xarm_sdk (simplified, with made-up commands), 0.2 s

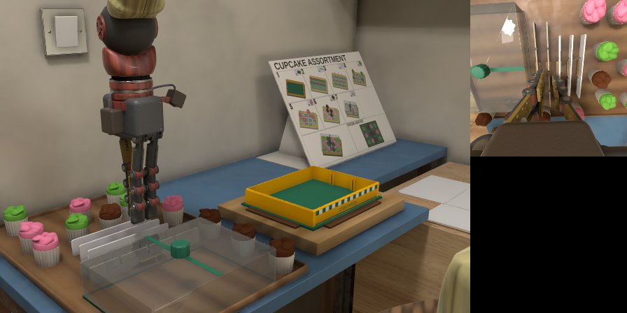R 544 -409 91, -1 0 -100, 91 -41 -1, 14. Camera 125 243 393, 35 -89 -28, -93 -36 0
arm.set_servo_cartesian([544.4, -408.8, 90.8, -179.6, -0.1, 66.0])
arm.set_gripper_position(89)

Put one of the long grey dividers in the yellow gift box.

arm.set_servo_cartesian([544.0, -408.5, 60.5, -179.7, 0.0, 66.0])
